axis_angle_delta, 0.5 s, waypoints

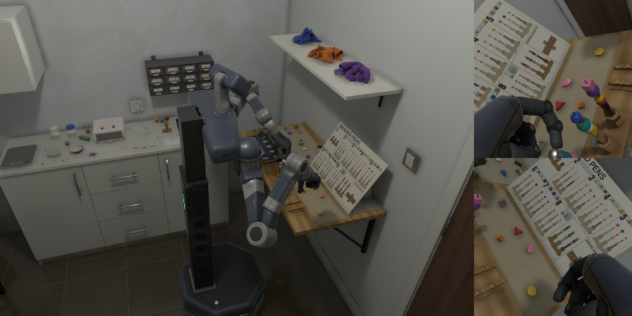R 320 -291 1066, 0 0 -100, 87 49 0, 13, tips 17 27 106, 18 66 108, 6 43 74, -10 40 66, -21 39 59. L 347 31 1016, 0 0 -100, -76 64 0, 0, tips 9 -36 106, 27 -55 108, 7 -44 73, -10 -40 65, -21 -41 59. Base. Camera -297 -1358 2062, 23 79 -57, 96 -28 0

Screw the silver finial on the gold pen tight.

right position: 0.0 0.1 0.0; rotation: -0.93 -0.37 0.02 0.2; index: 0.0 0.0 0.0; middle: 0.0 0.0 0.0; ring: 0.0 0.0 0.0; little: 0.0 0.0 0.0
left position: 0.0 0.0 -0.1; gripper: 0.6; thumb: 1.1 0.4 0.0; index: -0.9 -0.5 0.0; middle: 0.0 0.0 -0.1; ring: 0.0 0.0 -0.1; little: 0.0 0.0 0.0
base: 0.0 0.0 0.0
